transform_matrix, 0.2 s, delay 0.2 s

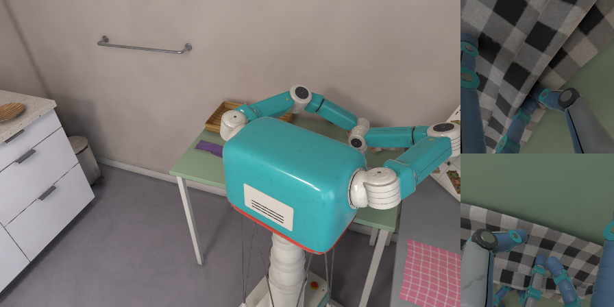R 359 -84 52, 2 -1 -100, 9 100 -1, 33, tips 0 -23 123, 95 0 110, 0 23 123, -94 0 111. L 468 -40 13, -1 0 -100, -15 99 0, 0, tips 0 5 123, 78 0 121, 0 -7 123, -76 0 122. Base. Camera -735 -468 1095, 55 55 -62, 65 -75 -9
right matrix: -0.995 0.094 0.020 0.359 0.094 0.996 -0.007 -0.084 -0.021 -0.005 -1.000 0.052; gripper: 0.033; thumb: 0.000 -0.023 0.123; index: 0.095 0.000 0.110; middle: 0.000 0.023 0.123; ring: -0.094 0.000 0.111
left matrix: -0.988 -0.154 -0.006 0.468 -0.154 0.988 -0.005 -0.040 0.007 -0.004 -1.000 0.013; gripper: 0.000; thumb: 0.000 0.005 0.123; index: 0.078 0.000 0.121; middle: 0.000 -0.007 0.123; ring: -0.076 0.000 0.122
base: 0.000 0.000 0.000

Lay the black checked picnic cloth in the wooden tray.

right matrix: -0.992 0.108 0.062 0.368 0.107 0.994 -0.016 -0.090 -0.063 -0.010 -0.998 0.033; index: 0.097 0.000 0.108; ring: -0.096 0.000 0.108
left matrix: -0.988 -0.154 -0.008 0.468 -0.154 0.988 -0.003 -0.039 0.008 -0.002 -1.000 0.009; thumb: 0.000 -0.026 0.094; middle: 0.000 0.033 0.078
